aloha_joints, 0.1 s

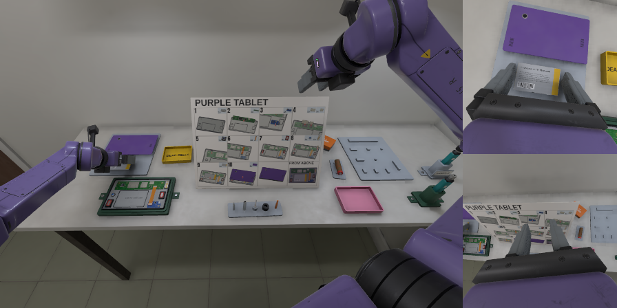R joints 155 87 64 120 45 116 5, 460 -411 358, 62 -16 -77, -25 -97 0, 40. L joints 89 17 70 49 83 40 0, 771 111 35, 59 -24 -77, -43 -90 -4, 94. Torso joints 684. Base. Head -26 46. Camera 123 -36 601, 63 -30 -72, -43 -90 0
[1.547, 0.290, 1.218, 0.854, 1.449, 0.698, 0.005, 1.00, 2.710, 1.519, 1.123, 2.097, 0.783, 2.030, 0.085, 0.43, 0.684, 0.000, 0.000, 0.000, -0.449, 0.799]

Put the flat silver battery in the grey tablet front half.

[1.533, 0.290, 1.237, 0.832, 1.477, 0.701, -0.034, 1.00, 2.710, 1.520, 1.123, 2.097, 0.783, 2.030, 0.085, 0.43, 0.684, 0.000, 0.000, 0.000, -0.448, 0.799]
